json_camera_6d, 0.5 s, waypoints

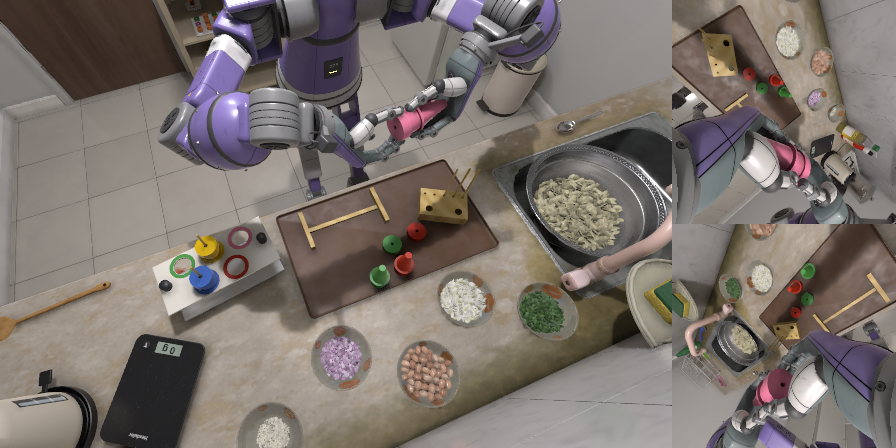R 101 -164 588, 86 -47 21, 10 55 83, 43, tips 15 15 124, 24 73 126, 6 73 125, -10 44 56. L 132 -181 592, -88 45 -13, -19 -59 -79, 33, tips 15 -22 124, 24 -70 125, 7 -71 125, -10 -43 56. Base. Camera 855, -2 -44 -90
{"right": {"position": [0.101, -0.164, 0.588], "rotation": [0.502, 0.690, -0.521, 0.097, 0.554, 0.827], "gripper": 0.043, "thumb": [0.015, 0.015, 0.124], "index": [0.024, 0.073, 0.126], "middle": [0.006, 0.073, 0.125], "ring": [-0.010, 0.044, 0.056]}, "left": {"position": [0.132, -0.181, 0.592], "rotation": [0.434, 0.671, -0.601, -0.186, -0.587, -0.788], "gripper": 0.033, "thumb": [0.015, -0.022, 0.124], "index": [0.024, -0.070, 0.125], "middle": [0.007, -0.071, 0.125], "ring": [-0.010, -0.043, 0.056]}, "base": [0.000, 0.000, 0.000]}

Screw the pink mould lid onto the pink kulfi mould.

{"right": {"position": [0.101, -0.165, 0.588], "rotation": [0.514, 0.817, -0.263, -0.046, 0.332, 0.942], "gripper": 0.030, "thumb": [0.016, 0.014, 0.124], "index": [0.024, 0.074, 0.125], "middle": [0.006, 0.074, 0.125], "ring": [-0.010, 0.044, 0.056]}, "left": {"position": [0.132, -0.182, 0.592], "rotation": [0.283, 0.230, -0.931, -0.426, -0.840, -0.336], "gripper": 0.018, "thumb": [0.018, -0.051, 0.115], "index": [0.022, -0.056, 0.121], "middle": [0.005, -0.055, 0.120], "ring": [-0.010, -0.043, 0.056]}, "base": [0.000, 0.000, 0.000]}
